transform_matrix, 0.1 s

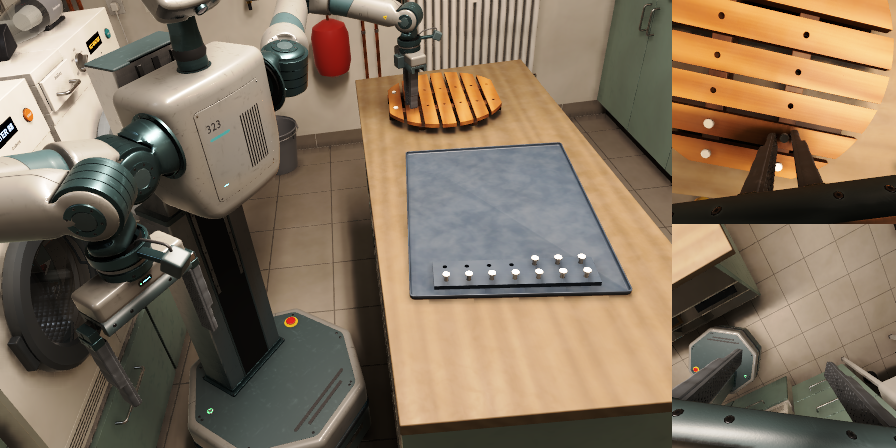R 402 -451 243, 0 0 -100, 0 -100 0, 128. L 151 699 52, 0 -1 -100, 79 -61 0, 22. Base. Camera 901 -672 791, -51 62 -60, 82 56 -12
right matrix: 1.000 0.000 -0.002 0.402 0.000 -1.000 0.001 -0.451 -0.002 -0.001 -1.000 0.243; gripper: 0.128
left matrix: 0.615 0.789 -0.001 0.151 0.789 -0.615 -0.005 0.699 -0.005 0.003 -1.000 0.052; gripper: 0.022
base: 0.000 0.000 0.000

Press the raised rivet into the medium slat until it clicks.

right matrix: 1.000 0.000 -0.001 0.402 0.000 -1.000 0.001 -0.450 -0.001 -0.001 -1.000 0.243
left matrix: 0.615 0.789 0.002 0.152 0.789 -0.615 0.002 0.699 0.003 0.000 -1.000 0.049; gripper: 0.000
